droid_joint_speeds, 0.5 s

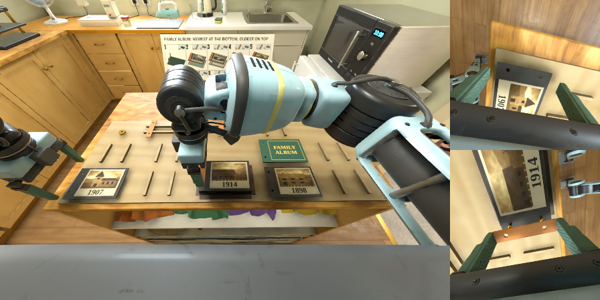R joints 116 3 -85 97 -89 96 4, 401 64 93, 0 -2 -100, -100 -1 0, 95. L joints 132 87 -108 119 -90 89 -58, 385 448 60, 0 0 -100, 100 1 0, 106. Torso joints 417. Base. Head 0 52. Camera 184 0 437, 62 0 -79, 0 -100 0

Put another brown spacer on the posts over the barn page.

[-0.05, 0.00, -0.05, 0.00, -0.06, -0.04, 0.00, 0.19, 0.00, 0.00, 0.00, 0.00, 0.00, 0.00, 0.00, 0.03, 0.000, 0.000, 0.000, 0.000, 0.00, 0.00]
